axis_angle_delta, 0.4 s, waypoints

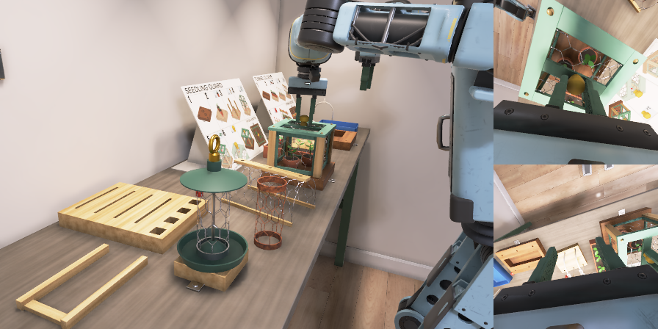R 330 -290 1122, 0 -1 -100, -1 100 -1, 66. L 462 -91 1026, 0 0 -100, 95 30 0, 28. Base. Camera 121 929 1225, 44 -84 -32, -88 -47 4

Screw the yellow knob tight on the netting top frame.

right position: 0.0 0.0 0.0
left rotation: 0.00 0.00 -1.00 49.6; gripper: 2.5
base: 0.0 0.0 0.0
